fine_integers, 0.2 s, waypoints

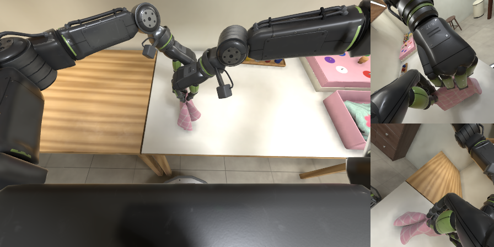R 401 -1 163, 11 0 -99, 3 100 0, 0, tips 13 37 125, 21 52 126, 3 52 126, -13 47 122, -27 49 109. L 488 1 157, -5 1 -100, 1 100 0, 0, tips 14 -38 125, 20 -51 126, 4 -48 126, -12 -47 122, -28 -49 109. Base. Head 0 62. Camera 88 0 568, 47 0 -88, 0 -100 0
40054,-71,16257,403,30355,-6,0,1319,3712,12471,2132,5172,12567,303,5166,12630,-1293,4673,12177,-2704,4944,10902,48762,137,15692,-178,-30888,-81,0,1412,-3840,12512,1970,-5064,12566,408,-4795,12608,-1245,-4691,12165,-2760,-4876,10935,0,0,0,-17,10804

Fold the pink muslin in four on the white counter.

39103,-42,21017,276,30360,-22,0,1645,5603,11800,2024,4216,12191,400,4473,12308,-1292,4748,12165,-2704,4939,10902,47758,196,20424,-159,-31011,-137,0,1648,-5954,11688,1945,-3804,12058,462,-4208,12309,-1235,-4730,12154,-2754,-4959,10927,4,50,0,-22,10804
